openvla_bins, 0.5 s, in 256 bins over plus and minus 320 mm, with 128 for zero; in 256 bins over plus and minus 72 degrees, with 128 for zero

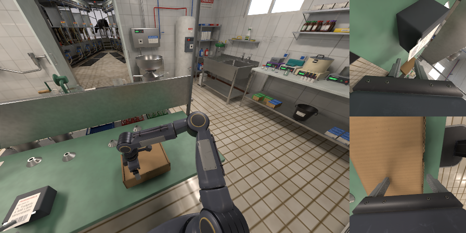R -210 283 637, -2 78 63, 42 58 -70, 100. L -624 436 448, 43 -11 90, -26 -97 1, 36. Base. Camera 1544, 0 -80 -60

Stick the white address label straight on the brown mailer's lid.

128 128 128 128 128 128 231 123 119 134 128 128 128 83 128 128 128
